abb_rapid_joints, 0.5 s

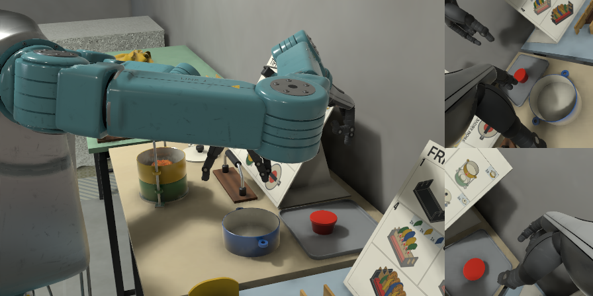R joints 86 49 -77 96 51 -75 60, 608 -271 209, 0 0 -100, 98 -18 0, 45, tips 15 6 125, 15 87 125, 6 44 74. L joints 77 3 -84 90 43 -67 45, 471 -131 134, 0 0 -100, -71 70 0, 96, tips 15 15 121, 21 -109 123, 4 -109 124. Torso joints 278. Base. Camera -181 -893 614, 58 72 -38, 77 -64 -4
T_ROB_R: MoveAbsJ [86.3,48.7,-76.7,96.4,50.9,-74.9,59.8], vmax, fine, tool0;
T_ROB_R: g_MoveTo 44.9;
T_ROB_R: Set_thumb [15.4,5.7,124.6];
T_ROB_R: Set_index [15.0,87.4,125.3];
T_ROB_R: Set_middle [6.1,43.8,74.1];
T_ROB_L: MoveAbsJ [77.3,2.9,-84.3,89.9,43.3,-66.7,45.1], vmax, fine, tool0;
T_ROB_L: g_MoveTo 96.0;
T_ROB_L: Set_thumb [15.4,15.2,121.1];
T_ROB_L: Set_index [20.9,-108.8,122.7];
T_ROB_L: Set_middle [3.8,-109.3,124.0];
Set_torso [277.7];
Set_base [0.0,0.0,0.0];

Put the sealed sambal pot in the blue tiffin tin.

T_ROB_R: MoveAbsJ [84.1,57.9,-75.0,99.1,57.1,-66.4,45.5], vmax, fine, tool0;
T_ROB_R: g_MoveTo 45.2;
T_ROB_R: Set_thumb [15.4,5.4,124.6];
T_ROB_R: Set_index [15.0,87.5,125.3];
T_ROB_R: Set_middle [6.1,43.9,73.7];
T_ROB_L: MoveAbsJ [71.2,-6.5,-87.7,75.6,36.6,-60.4,46.0], vmax, fine, tool0;
T_ROB_L: Set_thumb [15.1,26.7,114.5];
T_ROB_L: Set_index [20.9,-120.0,115.3];
T_ROB_L: Set_middle [3.8,-119.6,116.8];
